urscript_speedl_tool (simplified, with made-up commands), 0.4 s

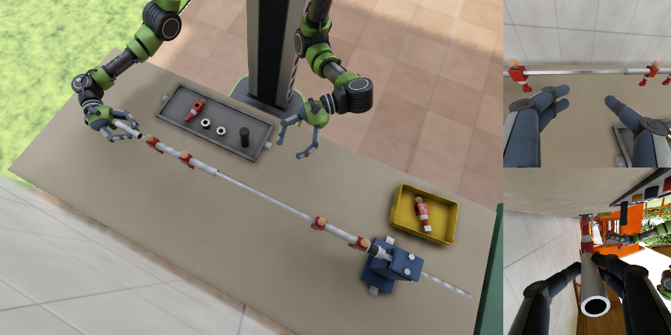R -388 759 404, 89 0 -45, 45 0 89, 12, tips 0 -15 144, 12 15 146, -12 14 147. L 109 710 326, -58 34 -74, -79 0 62, 51, tips 0 35 145, 12 -34 147, -12 -34 147. Base. Camera 889, -1 94 35, 100 1 0

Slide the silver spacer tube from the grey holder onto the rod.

right: speedl(in_tool([0.001, -0.004, 0.057, -0.09, -0.03, -0.01]), a=5)
right: rq_move(255)
right: set_thumb([0.000, -0.003, 0.001])
right: set_index([0.000, -0.005, -0.002])
right: set_middle([0.000, -0.003, -0.003])
left: speedl(in_tool([0.000, 0.000, 0.000, 0.00, 0.00, 0.00]), a=5)
left: rq_move(150)
left: set_thumb([0.000, 0.000, 0.000])
left: set_index([0.000, 0.000, 0.000])
left: set_middle([0.000, 0.000, 0.000])
set_base([0.000, 0.000, 0.000])
